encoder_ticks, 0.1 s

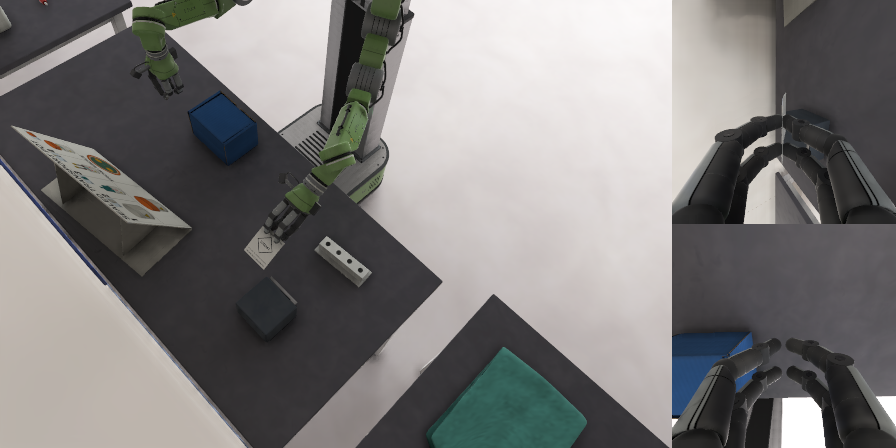R joints -4 14 62 28 132 132 -135, 598 -157 140, 0 0 -100, 2 -100 0, 4, tips 19 -10 146, 18 10 147, -18 10 147, -18 -11 147. L joints 29 1 47 58 47 -63 -17, 692 426 178, 85 2 -52, -52 -1 -85, 0, tips 18 3 146, 18 -8 146, -18 -7 146, -18 4 145. Torso joints 732. Base. Camera 1060 875 1372, -38 -27 -89, -71 70 9
1998,2208,2759,2369,3548,3551,513,4,19,-10,146,18,10,147,-18,10,147,-18,-11,147,2383,2054,2586,2706,2583,1326,1853,0,18,3,146,18,-8,146,-18,-7,146,-18,4,145,732,0,0,2048

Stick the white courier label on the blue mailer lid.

1998,2207,2759,2370,3549,3551,513,4,19,-10,146,18,9,146,-18,10,147,-18,-10,147,2307,1986,2676,2745,2504,1217,2013,0,18,-9,139,18,10,137,-18,11,137,-18,-13,137,732,0,0,2048
